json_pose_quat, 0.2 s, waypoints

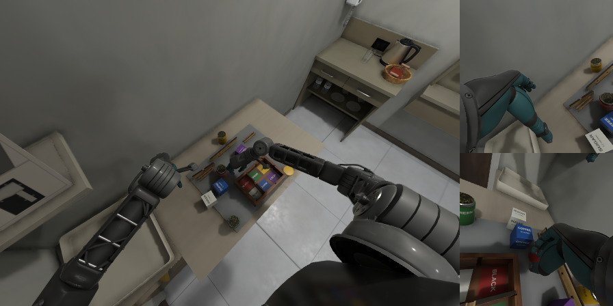R 421 -296 120, 2 6 -100, 55 83 6, 20, tips 15 29 124, 24 65 125, 6 64 125, -10 40 66. L 517 -50 357, 0 0 -100, -98 18 0, 96, tips 15 12 123, 21 -106 124, 4 -106 125, -13 -107 122. Base. Camera 207 -45 927, 34 -33 -88, -69 -72 0
{"right": {"position": [0.421, -0.296, 0.120], "rotation": [0.001, 0.289, 0.957, 0.033], "gripper": 0.020, "thumb": [0.015, 0.029, 0.124], "index": [0.024, 0.065, 0.125], "middle": [0.006, 0.064, 0.125], "ring": [-0.010, 0.040, 0.066]}, "left": {"position": [0.517, -0.050, 0.357], "rotation": [0.000, -0.642, 0.767, 0.001], "gripper": 0.096, "thumb": [0.015, 0.012, 0.123], "index": [0.021, -0.106, 0.124], "middle": [0.004, -0.106, 0.125], "ring": [-0.013, -0.107, 0.122]}, "base": [0.000, 0.000, 0.000]}

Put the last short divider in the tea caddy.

{"right": {"position": [0.443, -0.283, 0.121], "rotation": [0.008, 0.363, 0.931, 0.031], "thumb": [0.015, 0.030, 0.125], "middle": [0.006, 0.065, 0.125], "ring": [-0.010, 0.041, 0.065]}, "left": {"rotation": [0.000, -0.647, 0.762, 0.000]}, "base": [-0.001, 0.000, 0.000]}
